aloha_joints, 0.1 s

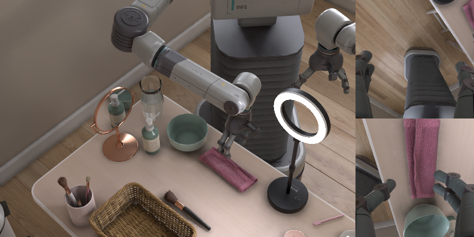R joints 105 35 -107 94 -96 77 -72, 553 -134 91, 11 -11 -99, 66 -73 15, 60, tips 0 -39 145, 12 38 147, -12 38 147. L joints 117 41 -96 101 -77 92 -30, 499 119 277, 0 0 -100, 0 -100 0, 126, tips 0 75 145, 12 -74 147, -12 -74 147. Torso joints 206. Camera 1694 -290 1543, -66 -1 -75, 4 100 -4
[2.037, 0.711, -1.679, 1.757, -1.342, 1.611, -0.531, 1.00, 0.000, 0.075, 0.145, 0.012, -0.074, 0.147, -0.012, -0.074, 0.147, 1.824, 0.615, -1.871, 1.646, -1.681, 1.352, -1.256, 0.47, 0.000, -0.039, 0.145, 0.012, 0.038, 0.147, -0.012, 0.038, 0.147, 0.206]

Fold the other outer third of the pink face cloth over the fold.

[2.036, 0.711, -1.679, 1.757, -1.342, 1.611, -0.531, 1.00, 0.000, 0.075, 0.145, 0.012, -0.074, 0.147, -0.012, -0.074, 0.147, 1.850, 0.667, -1.813, 1.614, -1.569, 1.404, -1.366, 0.48, 0.000, -0.039, 0.146, 0.012, 0.038, 0.146, -0.012, 0.037, 0.146, 0.206]
